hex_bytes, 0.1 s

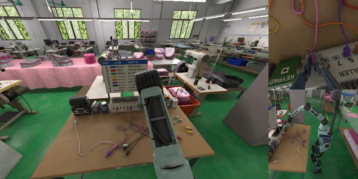R 76 647 679, -4 94 34, -99 0 -11, 13. Base. Head -6 32. Camera 724, 0 53 85, 100 0 0

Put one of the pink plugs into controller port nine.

7EB800806800800800FFF800800800800800
